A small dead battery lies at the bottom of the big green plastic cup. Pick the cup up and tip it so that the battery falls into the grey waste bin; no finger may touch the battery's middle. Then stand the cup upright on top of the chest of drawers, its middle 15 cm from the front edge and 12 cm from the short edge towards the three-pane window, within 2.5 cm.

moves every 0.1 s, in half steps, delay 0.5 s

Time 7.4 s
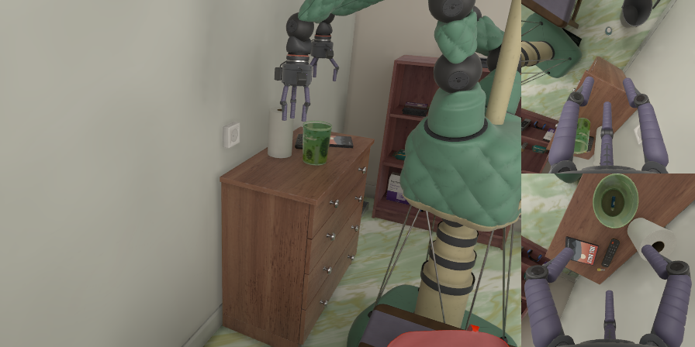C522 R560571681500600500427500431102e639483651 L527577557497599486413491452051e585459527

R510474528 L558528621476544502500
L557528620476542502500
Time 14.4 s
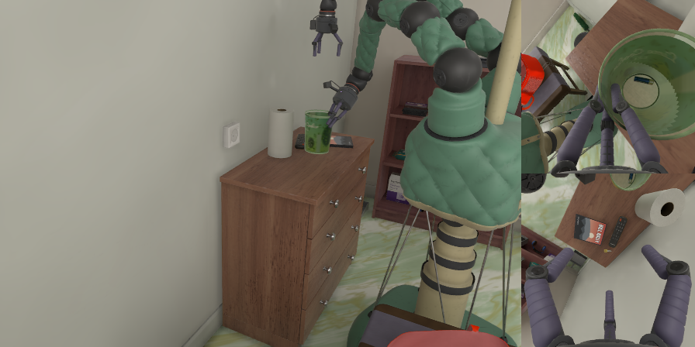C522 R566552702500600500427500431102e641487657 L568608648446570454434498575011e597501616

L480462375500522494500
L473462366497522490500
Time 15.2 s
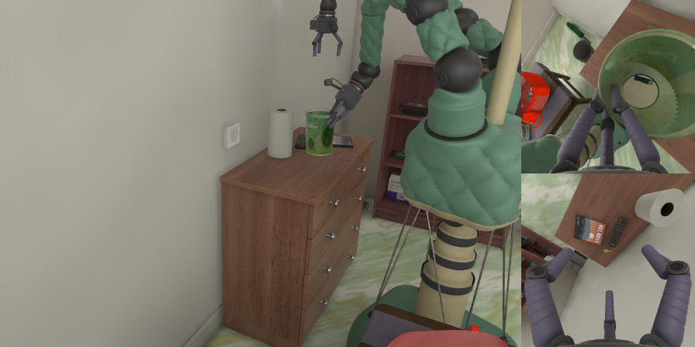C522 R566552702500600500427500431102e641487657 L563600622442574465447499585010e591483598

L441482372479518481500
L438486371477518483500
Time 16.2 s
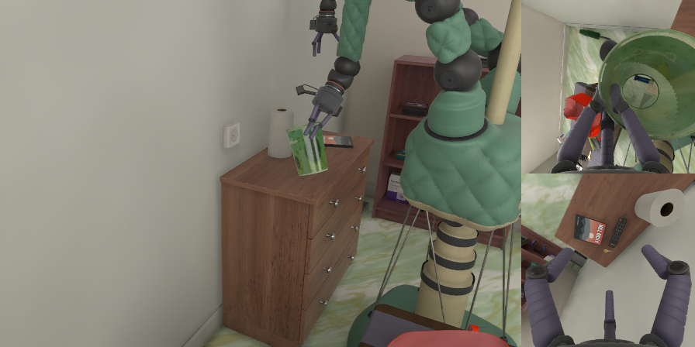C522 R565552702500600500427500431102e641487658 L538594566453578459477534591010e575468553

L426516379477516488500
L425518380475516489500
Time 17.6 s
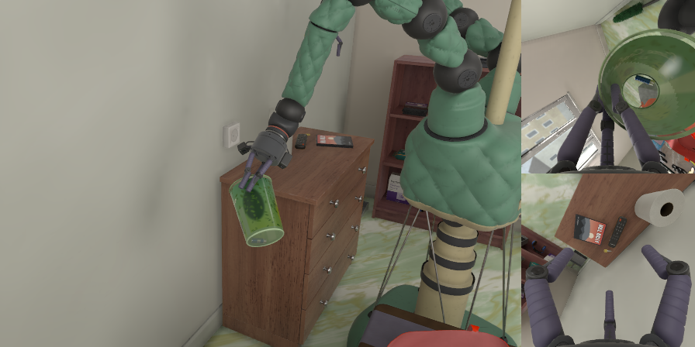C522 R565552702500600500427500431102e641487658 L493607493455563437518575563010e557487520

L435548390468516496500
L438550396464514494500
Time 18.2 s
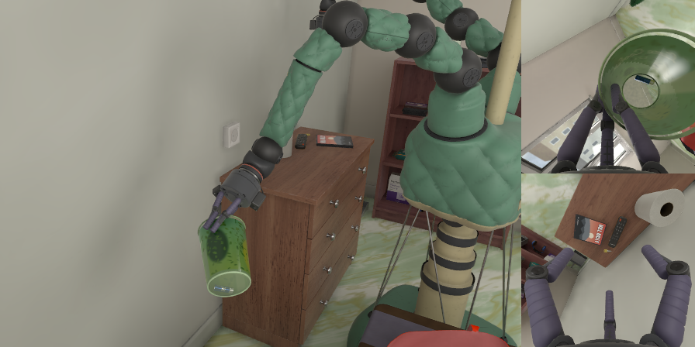C522 R565552702500600500427500431102e641487658 L475619463449550430529586541010e549509508

L482512510451504497500
L489504530451502497500
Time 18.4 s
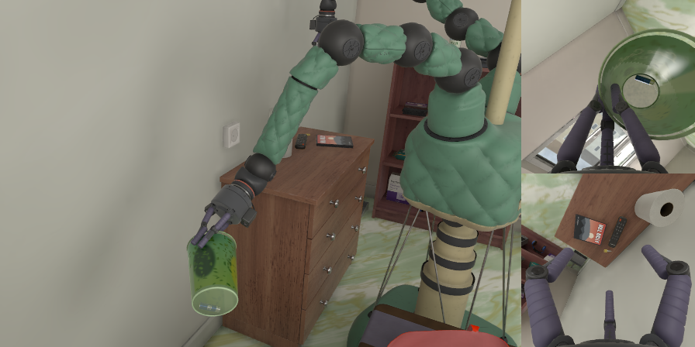C522 R565552702500600500427500431102e641487658 L469624454447544427532590530010e547519505

L494502542448500497500
L498502547449500496500
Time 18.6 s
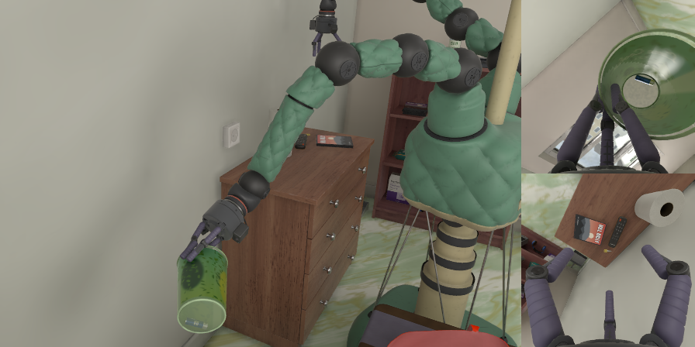C522 R565552702500600500427500431102e641487658 L465628447444534424534592517010e546530503

L499504548451500497500
L499506543453500498500
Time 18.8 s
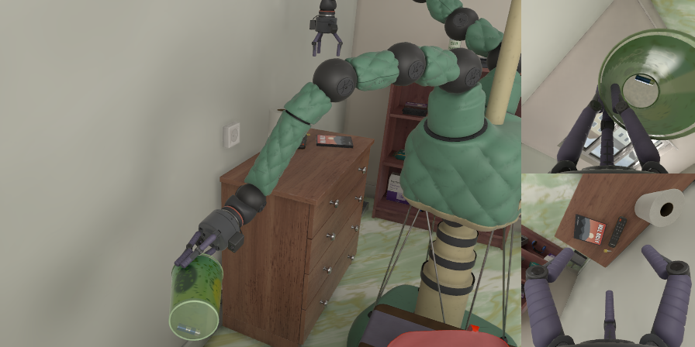C522 R565552702500600500427500431102e641487658 L463630446444524421536593503010e545540503

L501506536459500498500
L502504527467500499500
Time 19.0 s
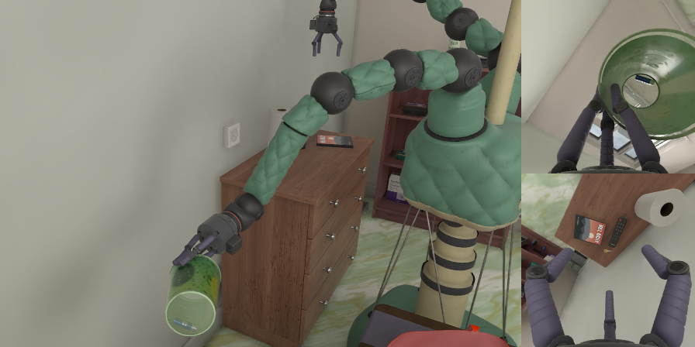C522 R565552702500600500427500431102e641487658 L462631448443513419537592489010e545548506

L504502520479502500500
L502498512489502499500
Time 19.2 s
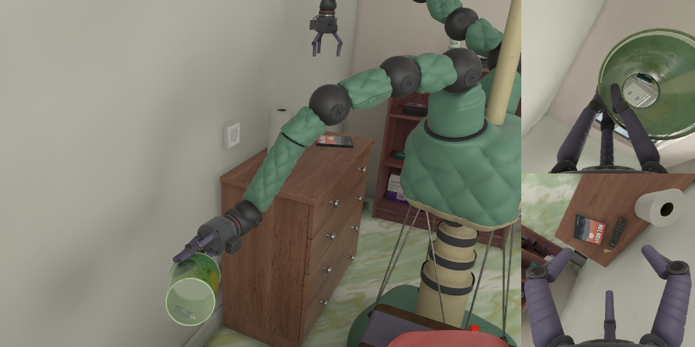C522 R565552702500600500427500431102e641487658 L461631452443501418538589475010e545556509

hold
L503494500497500500500
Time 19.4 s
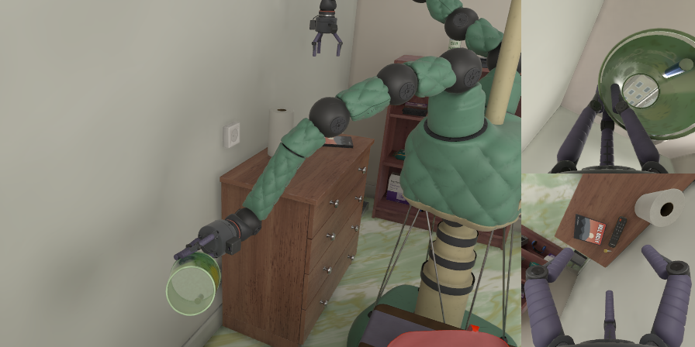C522 R565552702500600500427500431102e641487658 L461632456444490418539585463010e546564512

hold
hold
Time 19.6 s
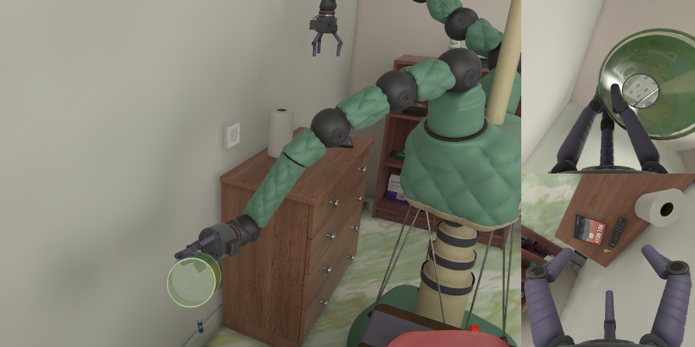C522 R565552702500600500427500431102e641487658 L461633458444483419539581456010e548572515

hold
hold
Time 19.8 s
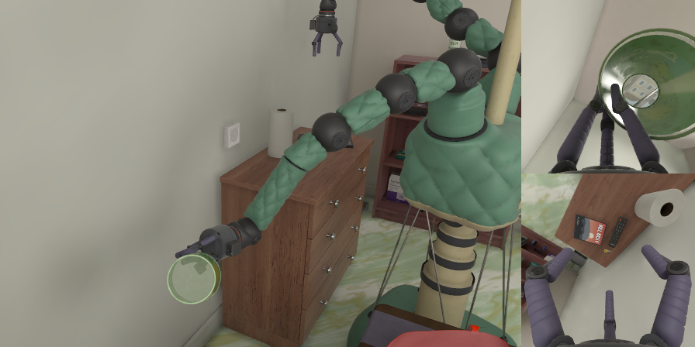C522 R565552702500600500427500431102e641487658 L461633459443481420539579453010e549575516

hold
L502492506503500500500
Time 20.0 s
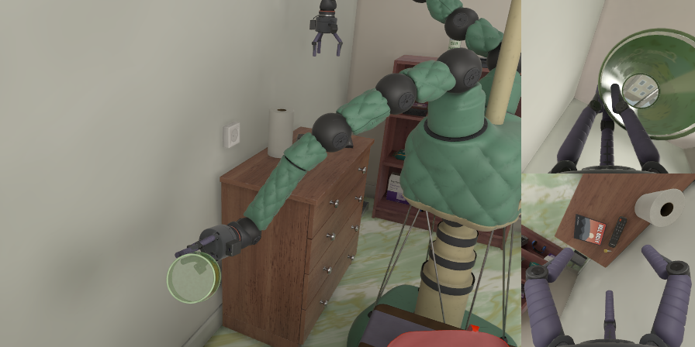C522 R565552702500600500427500431102e641487658 L461633459443480420539579453010e549575516

L502490512508500501500
L505484525518498500500
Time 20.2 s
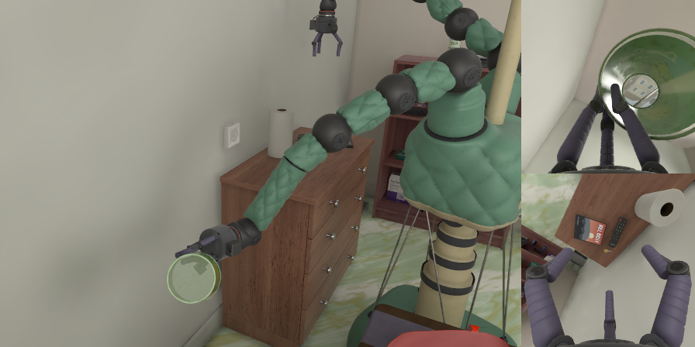C522 R565552702500600500427500431102e641487658 L461633459443480420539579453010e549576516

L510478536528498502500
L514468551537496503500
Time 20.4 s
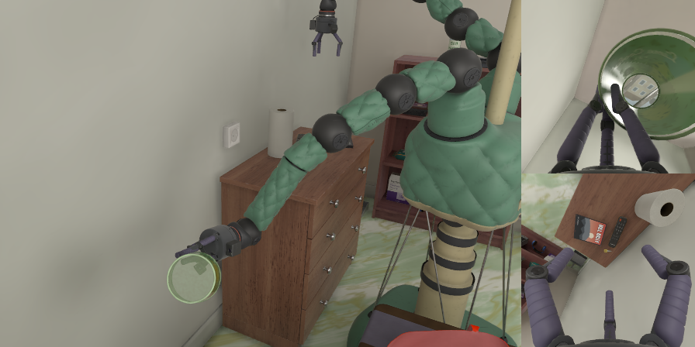C522 R565552702500600500427500431102e641487658 L461633459443480420539579453010e549576516

L519460563544496505500
L525454573546494505500
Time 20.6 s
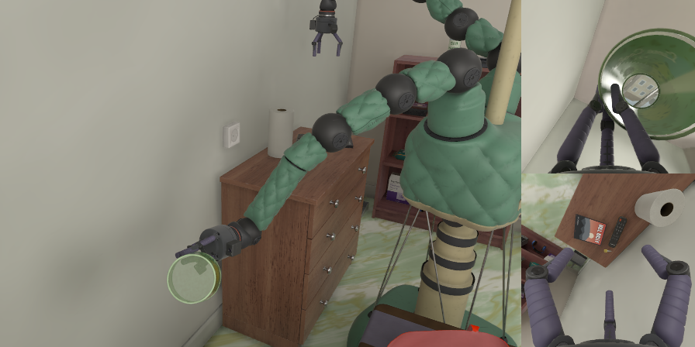C522 R565552702500600500427500431102e641487658 L461633459443481420539580453010e549575516

L532450581548496507500
L538446588548496507500
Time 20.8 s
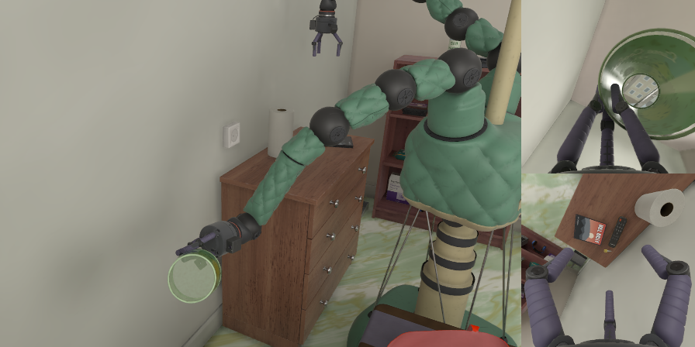C522 R565552702500600500427500431102e641487658 L461632462443486419539582458010e547571516

L544442592548496507500
L547440596548494507500
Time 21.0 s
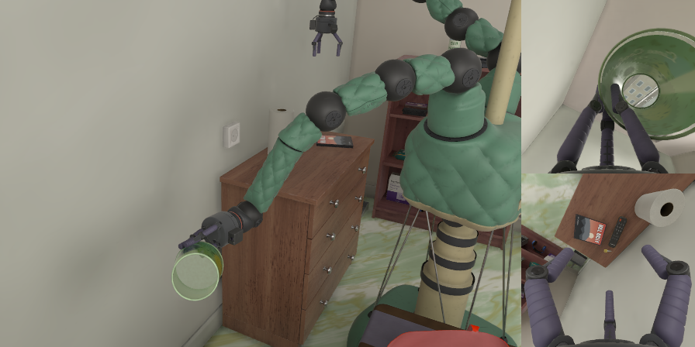C522 R565552702500600500427500431102e641487658 L462630466444495417538587468010e544562517

L553438599548494507500e513366534
L557438604549494508500
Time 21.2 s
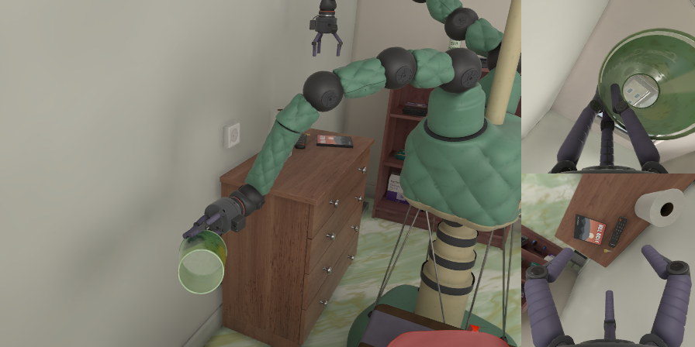C522 R565552702500600500427500431102e641487658 L464627472445506417537591482010e542550519

L559438607549496508500
L562438610549496508500
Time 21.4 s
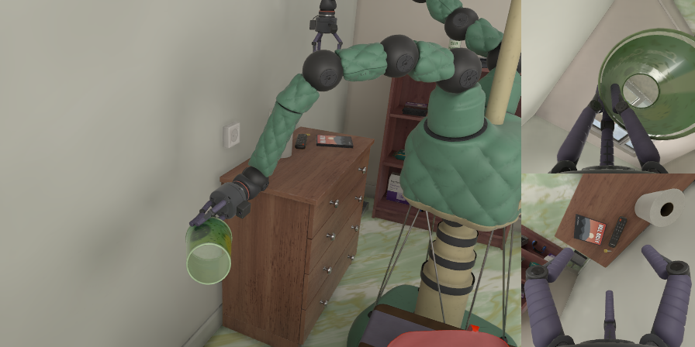C522 R565552702500600500427500431102e641487658 L467622480445517418536593495010e541537521

L565440613548496507500
L567444616548496507500
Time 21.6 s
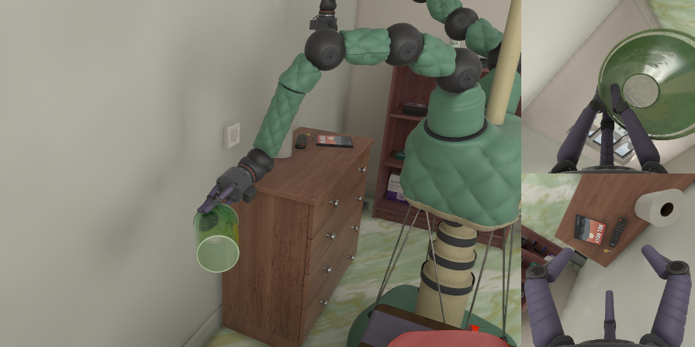C522 R565552702500600500427500431102e641487658 L471618488446527420534594509010e542525524

L568448621549496508500
L569452622549496508500
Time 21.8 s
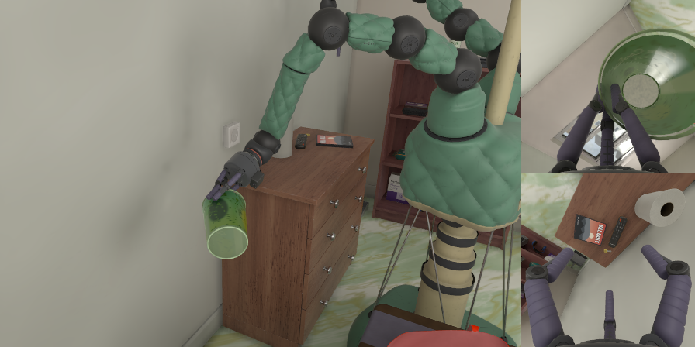C522 R565552702500600500427500431102e641487658 L476613497447538424531592524010e543513527

L569456622549496508500
L569460622549496508500
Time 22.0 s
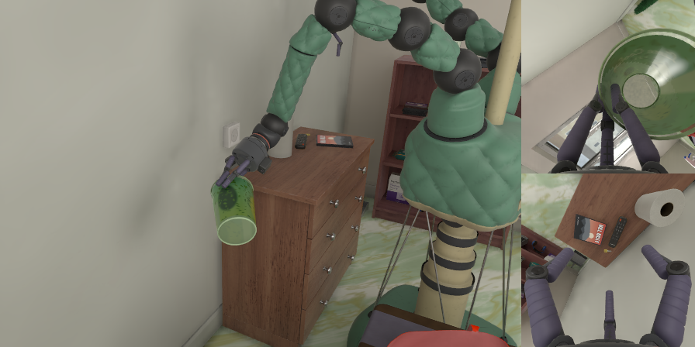C522 R565552702500600500427500431102e641487658 L481608507446547430529588537010e547502529

L571466624547496510500
L571474624549496511500
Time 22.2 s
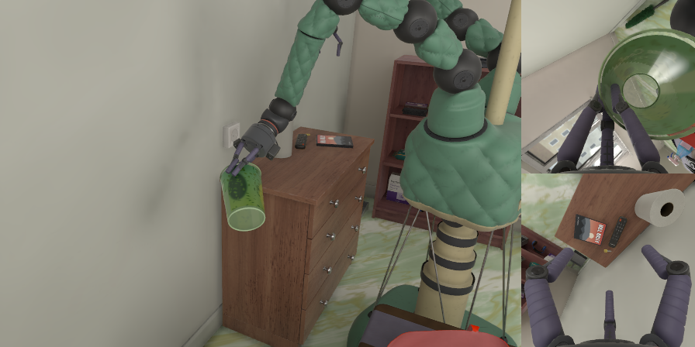C522 R565552702500600500427500431102e641487658 L487603517446556437527583550010e551493531

L571482624549496511500
L568490621550496510500
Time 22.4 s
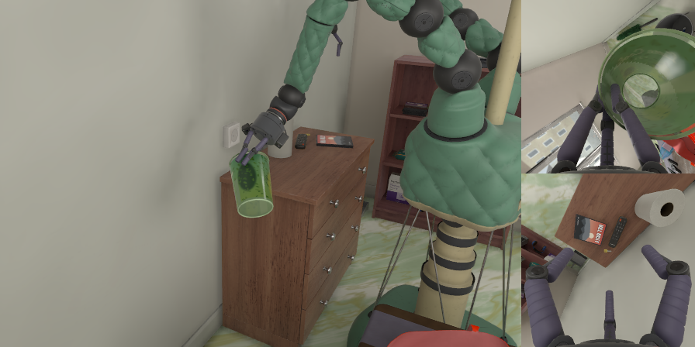C522 R565552702500600500427500431102e641487658 L492599527445563445524575561010e556485534

L567498619549496508500
L564510619550496510500
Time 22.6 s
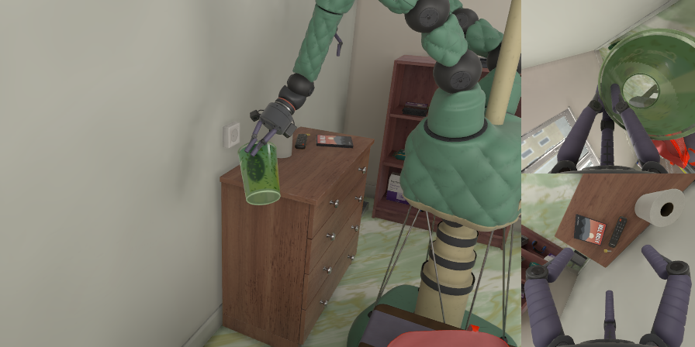C522 R565552702500600500427500431102e641487658 L498596537444569454521566572010e561479535

L561520616549496511500
L560534614549498511500e486526549
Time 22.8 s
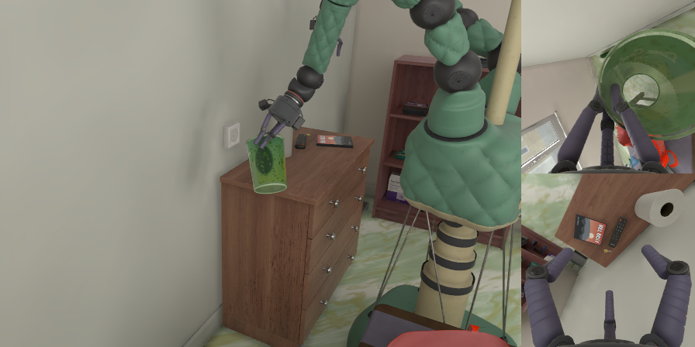C522 R565552702500600500427500431102e641487658 L504594548442573463518556581010e566474537

L558546611546498511500
L554562607539498509500
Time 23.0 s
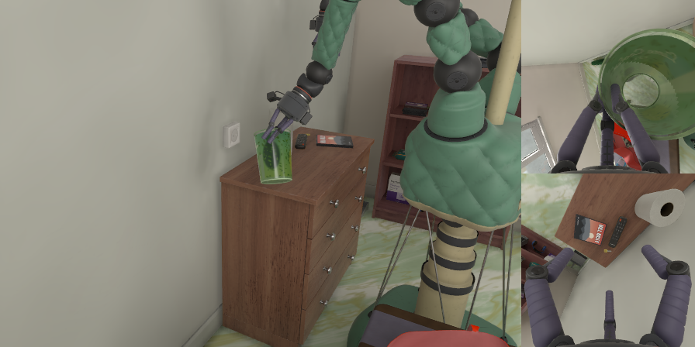C522 R565552702500600500427500431102e641487658 L510594558440576473516544588010e569471539

L547572599533498508500
L539576583524500506500
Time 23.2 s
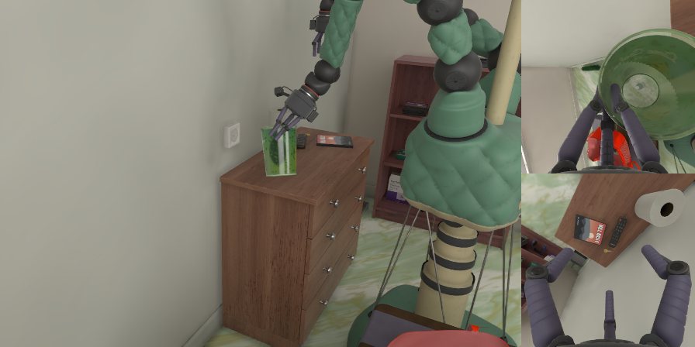C522 R565552702500600500427500431102e641487658 L515595568438577483513531594010e571470541

L532576565517500504500
L523564546510500502500
